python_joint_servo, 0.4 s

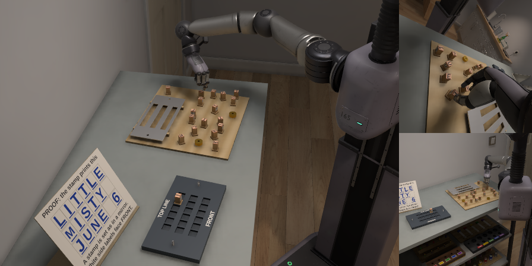R joints 80 108 82 59 -50 -101 -132, 171 -577 62, 0 0 -100, 17 98 0, 11, tips 13 23 104, 13 56 105, 5 36 63, -8 34 56. Torso joints 783. Base. Camera 1098 513 935, -51 -61 -61, -77 64 0
arm.servo_j([1.396, 1.890, 1.424, 1.029, -0.877, -1.770, -2.297])
arm.gripper.move(0.011)
arm.move_thumb(0.013, 0.023, 0.104)
arm.move_index(0.013, 0.056, 0.105)
arm.move_middle(0.005, 0.036, 0.063)
arm.move_ring(-0.008, 0.034, 0.056)
torso.move(0.783)
base.move(0.000, 0.000, 0.000)

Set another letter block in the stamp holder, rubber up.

arm.servo_j([1.396, 1.886, 1.421, 1.032, -0.878, -1.763, -2.291])
arm.move_thumb(0.013, 0.022, 0.104)
arm.move_index(0.013, 0.055, 0.105)
arm.move_ring(-0.008, 0.034, 0.055)
